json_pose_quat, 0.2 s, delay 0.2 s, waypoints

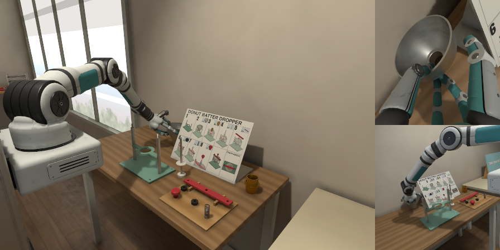R 788 347 109, 65 -22 -73, -69 23 -69, 14, tips 0 -24 152, 85 -28 147, 6 9 147, -7 9 147, -86 -28 147. Base. Camera -89 -682 609, 68 66 -32, 70 -72 -1
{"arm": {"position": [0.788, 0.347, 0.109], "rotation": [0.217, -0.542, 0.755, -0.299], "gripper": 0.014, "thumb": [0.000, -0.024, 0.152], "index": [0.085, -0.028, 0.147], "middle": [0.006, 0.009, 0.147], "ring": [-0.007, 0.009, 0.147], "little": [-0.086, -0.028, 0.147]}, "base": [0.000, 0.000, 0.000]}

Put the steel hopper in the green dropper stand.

{"arm": {"position": [0.788, 0.350, 0.124], "rotation": [0.221, -0.546, 0.750, -0.302], "gripper": 0.000, "thumb": [0.000, -0.019, 0.150], "middle": [0.004, 0.004, 0.145], "ring": [-0.004, 0.003, 0.144], "little": [-0.085, -0.028, 0.147]}, "base": [0.001, 0.000, 0.000]}
